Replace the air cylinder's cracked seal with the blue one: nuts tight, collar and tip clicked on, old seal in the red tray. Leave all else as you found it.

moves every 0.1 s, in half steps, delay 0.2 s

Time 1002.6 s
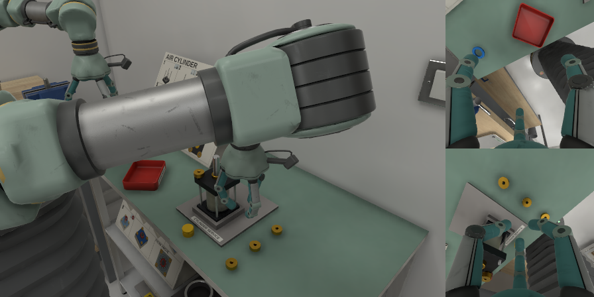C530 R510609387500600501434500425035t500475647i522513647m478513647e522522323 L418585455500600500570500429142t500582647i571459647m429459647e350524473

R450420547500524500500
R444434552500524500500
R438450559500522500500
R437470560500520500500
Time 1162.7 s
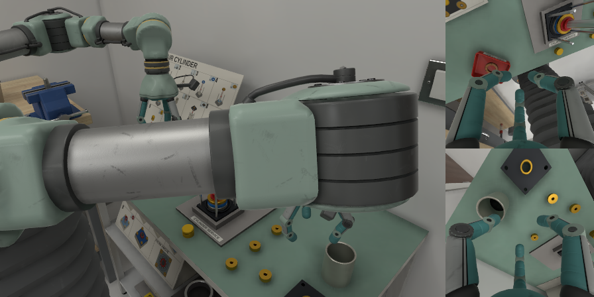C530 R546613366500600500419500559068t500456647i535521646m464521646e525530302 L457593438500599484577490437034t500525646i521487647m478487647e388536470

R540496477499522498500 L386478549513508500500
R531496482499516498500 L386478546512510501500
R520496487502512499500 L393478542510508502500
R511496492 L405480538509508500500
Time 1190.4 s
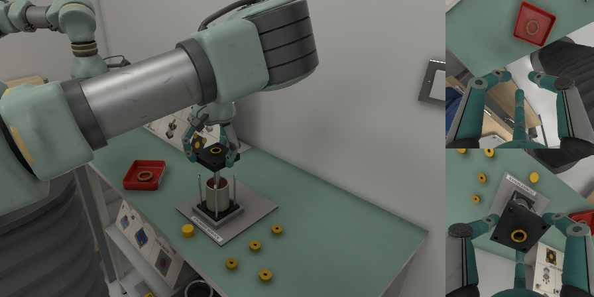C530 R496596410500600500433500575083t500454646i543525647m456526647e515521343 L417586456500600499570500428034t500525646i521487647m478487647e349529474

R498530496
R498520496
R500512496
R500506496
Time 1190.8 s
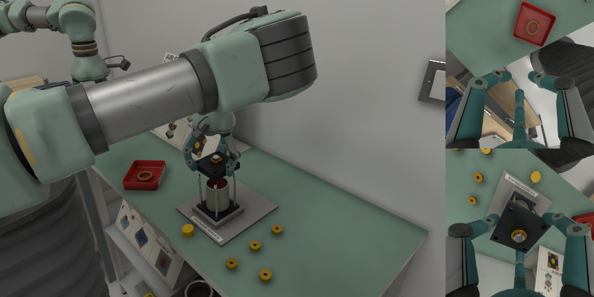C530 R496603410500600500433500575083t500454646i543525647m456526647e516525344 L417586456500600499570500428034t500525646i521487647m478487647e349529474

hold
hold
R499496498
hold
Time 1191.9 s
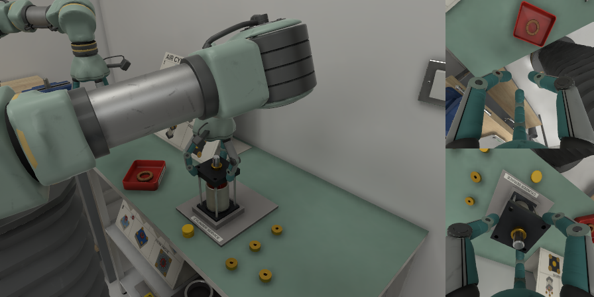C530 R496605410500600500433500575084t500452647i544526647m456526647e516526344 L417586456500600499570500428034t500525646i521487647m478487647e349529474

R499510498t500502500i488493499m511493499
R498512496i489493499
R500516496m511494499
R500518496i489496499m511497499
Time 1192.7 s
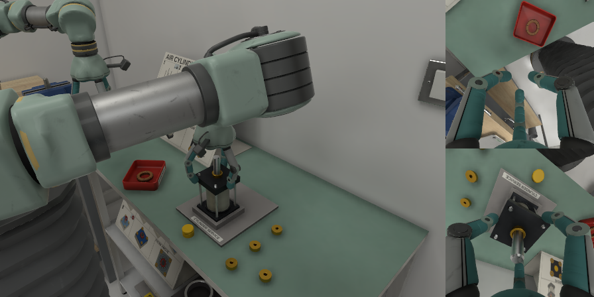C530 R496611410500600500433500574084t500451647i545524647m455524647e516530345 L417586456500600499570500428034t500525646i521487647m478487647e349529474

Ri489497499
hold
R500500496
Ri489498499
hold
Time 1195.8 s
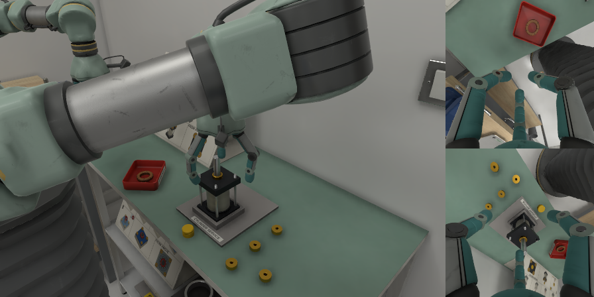C530 R501593386501600500409500542103t500440647i551530647m449530647e521516320 L417586456500600499570500428034t500525646i521487647m478487647e349528474

R505570459500466500500
R505568459500466500500
R505568457500466500500
R504568460500466500500
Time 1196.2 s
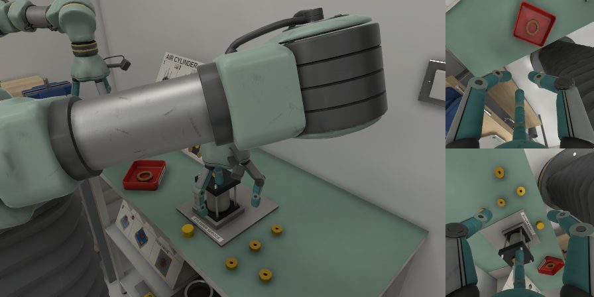C530 R502606379500600500402500522103t500440647i551530647m449530647e523523315 L417586456500600499570500428034t500525646i521487647m478487647e349528474

R505568461500466500500
R504564464502470499500e504530482
R505556466502474499500
R503546471500478500500
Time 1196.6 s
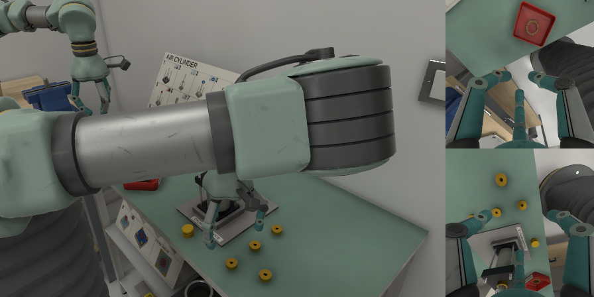C530 R503618372500600500400500502103t500440647i551530647m449530647e524530311 L417586456500600499570500428034t500525646i521487647m478487647e349528474

R502534478500482500500
R501524484500488500500
R501514488500492500500
hold
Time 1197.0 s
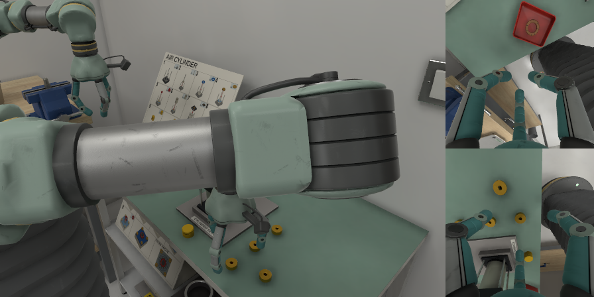C530 R504626368500600500401500490103t500440647i551530647m449530647e525533309 L417586456500600499570500428034t500525646i521487647m478487647e349529474

hold
R499500498
hold
hold
hold
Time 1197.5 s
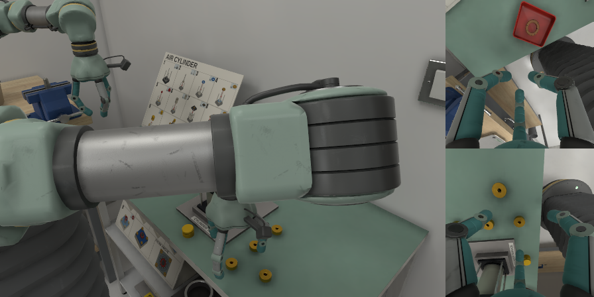C530 R504627367500600500401500488103t500440647i551530647m449530647e525534309 L417586456500600499570500428034t500525646i521487647m478487647e349529474

hold
hold
R497498499
R498498501
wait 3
Rt500505500i497498500m503498500
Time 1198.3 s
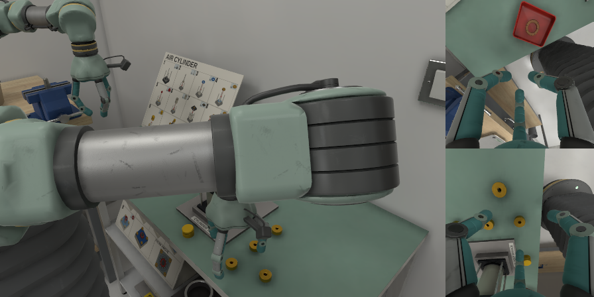C530 R504627368500600500401500488103t500440647i551530647m449530647e525534309 L417586456500600499570500428034t500525646i521487647m478487647e349529474

R497500499t500512500i490494500m510494500
R497502499m510494500
R497504499t500508500i490494500m510494500
R499506498t500504500i490494500m510494500
R499508498t500505500i490494500m510494500
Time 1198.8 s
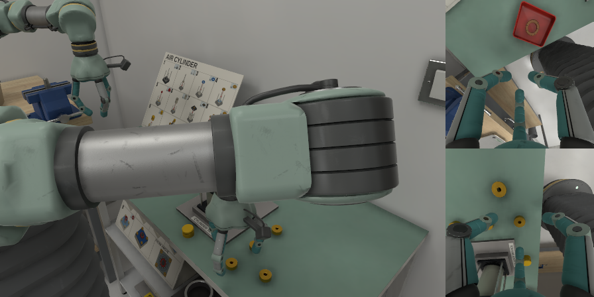C530 R504628368500600500401500488080t500452647i542524647m458524647e525534309 L417586456500600499570500428034t500525646i521487647m478487647e349529474

R499512498t500511500i489494500m511494500
R498514501t500512500i489494500m511494500
R498516501t500513500i489494500m511494500
R497516499t500512500i495497500m505497500
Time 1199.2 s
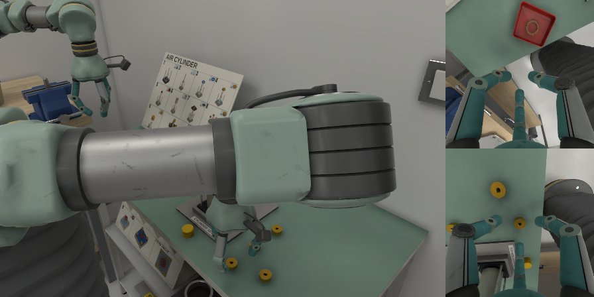C530 R504630368500600500401500488054t500462647i529517647m471517647e525536310 L417586456500600499570500428034t500525646i521487647m478487647e349529474

R499514498t500506500i496497500m504498500
R499512498t500502499i498498499m502499499
R499510498t500504498i493496497m508496497
R499510498t500502500i499500500m501499500
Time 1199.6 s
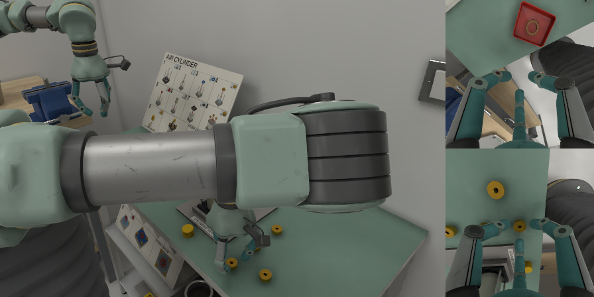C530 R504633368500600500401500488038t500472647i523513647m477513647e525538311 L417586456500600499570500428034t500525646i521487647m478487647e349529474

R499510498
R497510499
R497508499
R499506498
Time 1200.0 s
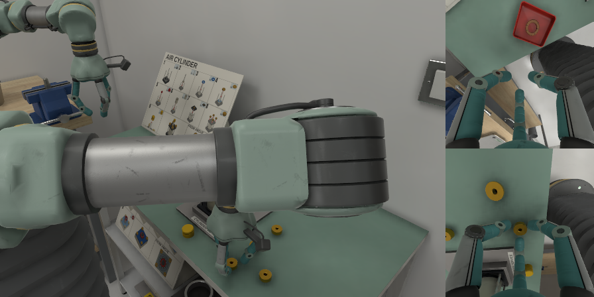C530 R504635368500600500401500488034t500474647i521513647m479512647e525539311 L417586456500600499570500428034t500525646i521487647m478487647e349529474

R499504498
hold
hold
R499500498
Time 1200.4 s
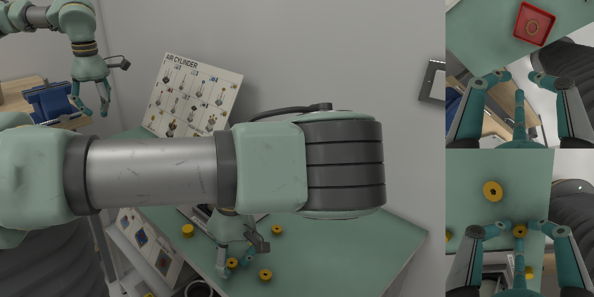C530 R504636368500600500401500488034t500474647i522513647m478512647e525540311 L417586456500600499570500428034t500525646i521487647m478487647e349529474

hold
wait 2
Rt500505500i496497500m504498500
hold
Rt500505500i495497500m505498500
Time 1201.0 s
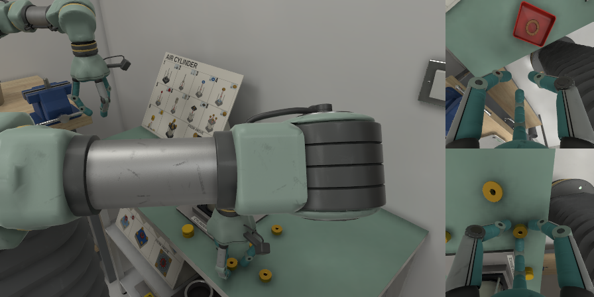C530 R504637368500600500401500488033t500475647i521512647m479512647e525540311 L417586456500600499570500428034t500525646i521487647m478487647e349529474

Rt500505500i495497500m505498500
Rt500505500i495497500m505497500
Rt500501500i499499500m501499500
Rt500504498i493496497m506496497
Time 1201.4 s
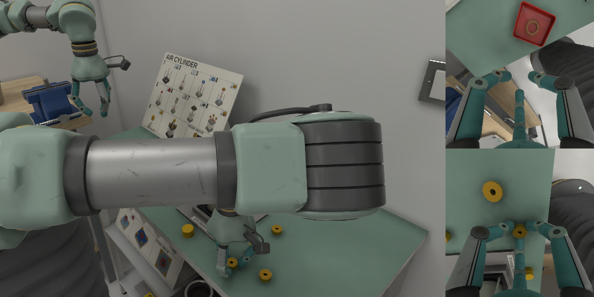C530 R504637368500600500401500488023t500481647i517510648m483510648e525540311 L417586456500600499570500428034t500525646i521487647m478487647e349529474

Rt500509495i488494493m511494493
R499498498t500512494i485492491m515492491
R497488499t500511495i486492492m514493493
R497476499502498499500
R496458505502494499500e499472503
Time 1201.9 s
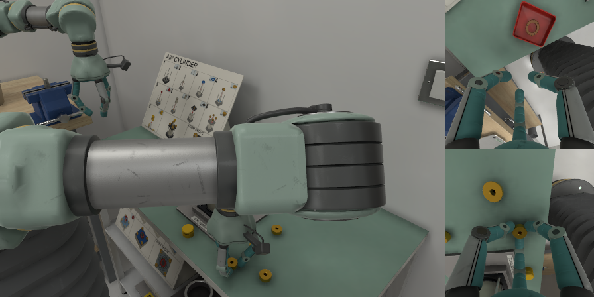C530 R504637368500600500401500488020t500482646i516509646m484509646e525540311 L417586456500600499570500428034t500525646i521487647m478487647e349529474

R495446512500490500500e498462514
R494442519500486500500
R493446526500484500500
R492454527500482500500
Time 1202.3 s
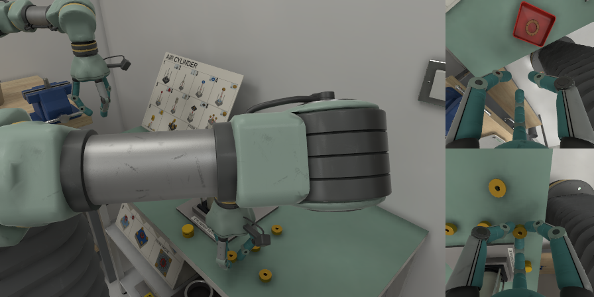C530 R504630369500600500401500484020t500482646i516509646m484509646e525534312 L417586456500600499570500428034t500525646i521487647m478487647e349528474

R492454531500480500500
R490448537500476500500
R488444542500472500500
R486440546500468500500
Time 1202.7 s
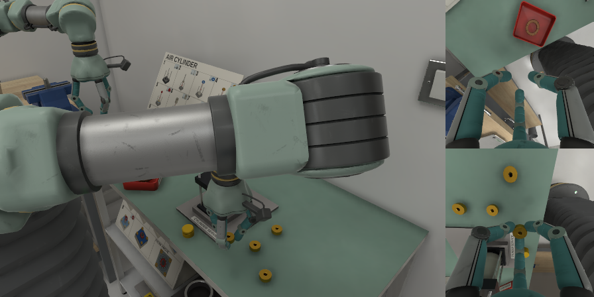C530 R502621375500600500404500473020t500482646i516509646m484509646e524529316 L417586456500600499570500428034t500525646i521487647m478487647e349528474

R485438549500468500500
R485436549500466500500
R487436548500468500500
R488440542500470500500
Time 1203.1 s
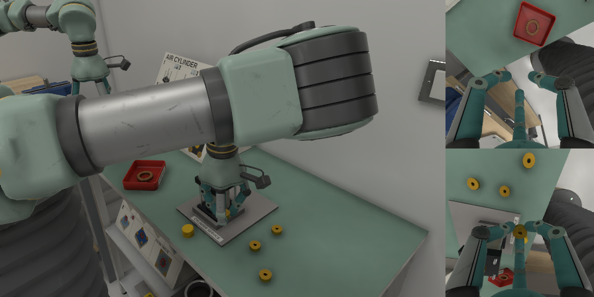C530 R500611383500600500411500455020t500482646i516509646m484509646e522522324 L417586456500600499570500428034t500525646i521487647m478487647e349528474

R489446540501472502500
R490456532500476500500
R492464529500480500500
R492468524500484500500
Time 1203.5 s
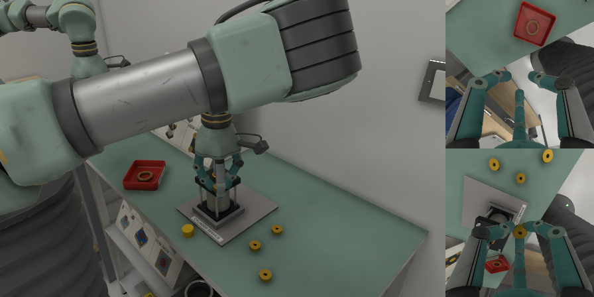C530 R498601391500600500421500439020t500482646i516509646m484509646e519516329 L417586456500600499570500428034t500525646i521487647m478487647e349528474

R493470522502486499500e486482521
R492474520502486499500e486484521
R494480519500484500500e487490523
R495494516501486502500e491500523
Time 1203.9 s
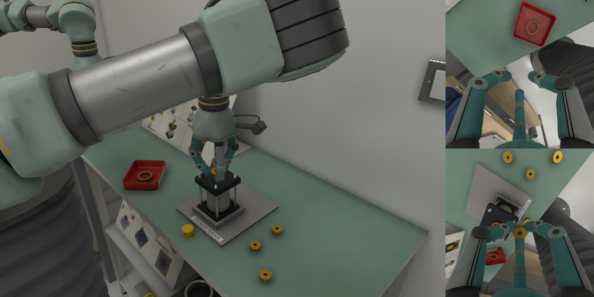C530 R497596396500600500427500431020t500482646i516509646m484509646e517512333 L417586456500600499570500428034t500525646i521487647m478487647e349528474

R496510513500490500500e497510520
R497524506500494500500e500520518
R498530501e503526514
R499532498e503524510
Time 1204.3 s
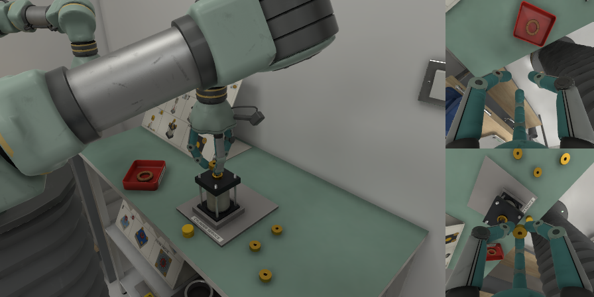C530 R496596399500600500433500426020t500482646i516509646m484509646e516513336 L417586456500600499570500428034t500525646i521487647m478487647e349528474

R501530497
R499524498
R498516496
R498510496
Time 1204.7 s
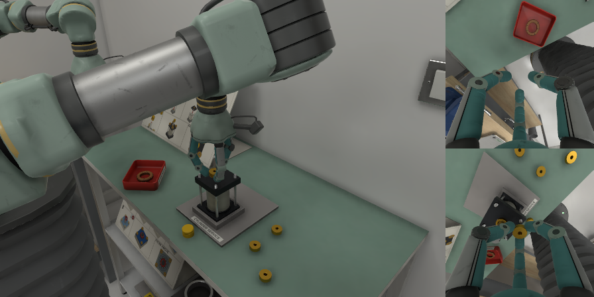C530 R496602399500600500434500425020t500482646i516509646m484509646e517516337 L417586456500600499570500428034t500525646i521487647m478487647e349529474

hold
hold
hold
hold
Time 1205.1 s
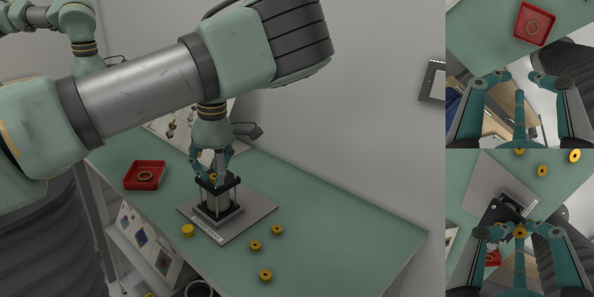C530 R496604399500600500434500425020t500482646i516509646m484509646e517517337 L417586456500600499570500428034t500525646i521487647m478487647e349529474

hold
R501498497
R503500496
R503502496
R503502496i486493493m515493493
R502504495
R500506496
R500508496
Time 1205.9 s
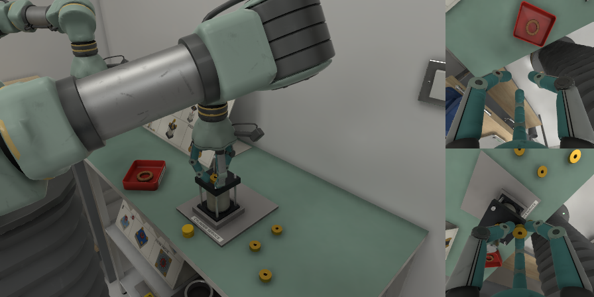C530 R496605399500600500434500425020t500482646i516509646m484509646e517518337 L417586456500600499570500428034t500525646i521487647m478487647e349529474

R499510498
R499510498
R499508498500502500500
R501504497502512499500
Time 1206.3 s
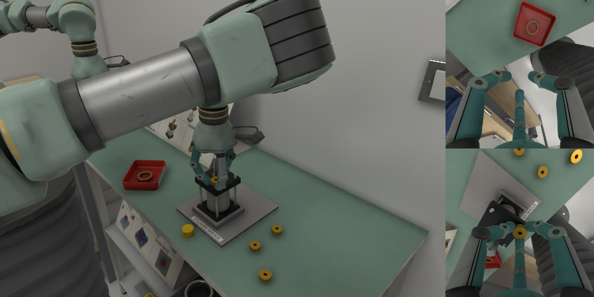C530 R496606399500600500434500425020t500482646i516509646m484509646e517519337 L417586456500600499570500428034t500525646i521487647m478487647e349529474

R501500497502524499500
R501500497500534500500
R501500497500542500500
R501500497500544500500
